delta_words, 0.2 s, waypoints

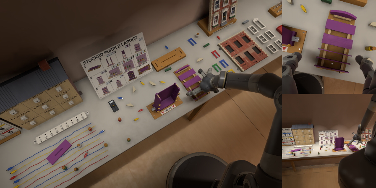R 366 1187 555, -22 92 32, 75 -5 66, 143, tips 0 -84 176, 30 125 157, 0 82 178, -30 124 157. Base. Camera 1300, 0 92 39, 100 0 0

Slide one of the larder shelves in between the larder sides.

R right 11 down 20 away 23 cw 8 tipleft 2 close 1t500500500i500501500m500499500r500500501 B500500500
